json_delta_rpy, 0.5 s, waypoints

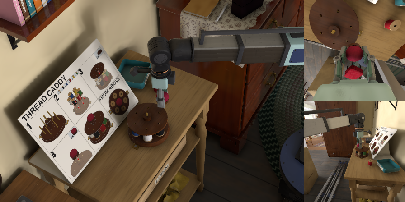R 495 -549 884, 0 0 -100, -93 -36 0, 43. Camera 1448 109 2207, -53 -39 -75, -53 85 -7

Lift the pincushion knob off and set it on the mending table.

{"arm": {"position": {"x": -62.8, "y": 23.8, "z": -83.4}, "rotation": {"roll": 0.4, "pitch": 0.2, "yaw": -7.4}, "grip": 0.35}}
